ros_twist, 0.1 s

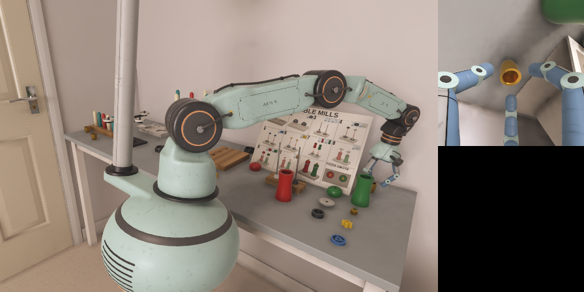R 569 -335 50, -2 13 -99, -3 99 13, 53, tips 0 -34 147, 30 17 147, -30 17 147. Base. Camera -473 -436 475, 74 59 -33, 63 -78 3

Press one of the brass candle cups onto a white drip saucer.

twist: {linear: {x: 0.000, y: -0.001, z: -0.039}, angular: {x: 0.00, y: 0.00, z: 0.00}}
gripper: {position: 0.041}
thumb: {thumb_x: 0.000, thumb_y: 0.026, thumb_z: -0.003}
index: {index_x: -0.017, index_y: -0.009, index_z: -0.007}
middle: {middle_x: 0.016, middle_y: -0.009, middle_z: -0.007}
cmd_vel: {linear: {x: 0.000, y: 0.000}, angular: {z: 0.00}}
